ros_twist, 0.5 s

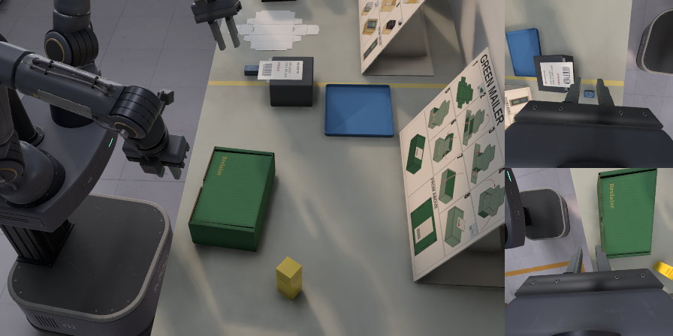R 487 -221 173, 0 26 -97, 100 0 0, 24. L 493 233 156, 30 -22 -93, -95 -3 -30, 29. Base. Camera 881 -925 1039, -20 64 -74, 97 23 -6

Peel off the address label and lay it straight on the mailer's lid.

right_twist: {linear: {x: 0.000, y: 0.000, z: 0.000}, angular: {x: 0.00, y: 0.00, z: 0.00}}
right_gripper: {position: 0.024}
left_twist: {linear: {x: 0.019, y: 0.037, z: -0.049}, angular: {x: 0.13, y: -1.22, z: 0.18}}
left_gripper: {position: 0.032}
cmd_vel: {linear: {x: 0.000, y: 0.000}, angular: {z: 0.000}}
